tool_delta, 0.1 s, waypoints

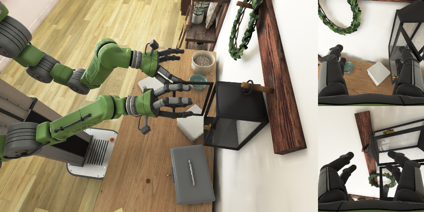R 65 400 218, 98 -18 -4, 18 98 8, 79, tips 18 -48 146, 18 47 147, -18 47 146, -18 -47 147. L 59 454 385, 94 34 0, 0 0 -100, 126, tips 18 74 147, 18 -74 147, -18 -74 147, -18 74 147. Camera 874, -4 89 46, 100 4 0

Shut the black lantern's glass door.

R540491472500507499499t500499500i500499500m500500500r500499500 L501535503500500499500t500500500r500500500
